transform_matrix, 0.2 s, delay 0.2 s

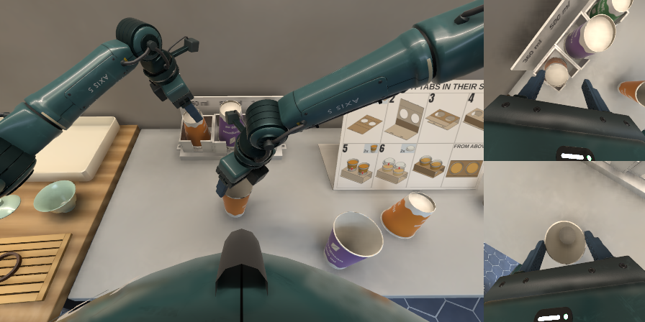R 417 15 128, 17 26 -95, 68 -73 -8, 75. L 609 133 199, 30 -25 -92, -86 -49 -15, 72. Base. Head 0 49. Camera 108 0 553, 66 0 -75, 0 -100 0
right matrix: 0.718 0.675 0.170 0.417 0.630 -0.733 0.256 0.015 0.297 -0.077 -0.952 0.128; gripper: 0.075
left matrix: 0.408 -0.861 0.303 0.609 -0.836 -0.486 -0.255 0.133 0.367 -0.149 -0.918 0.199; gripper: 0.072
base: 0.000 0.000 0.000
head: -0.001 0.849

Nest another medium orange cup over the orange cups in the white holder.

right matrix: 0.836 0.544 0.065 0.415 0.469 -0.772 0.429 -0.005 0.284 -0.329 -0.901 0.157; gripper: 0.070
left matrix: 0.558 -0.810 0.180 0.573 -0.686 -0.572 -0.449 0.114 0.467 0.127 -0.875 0.216
head: -0.002 0.848
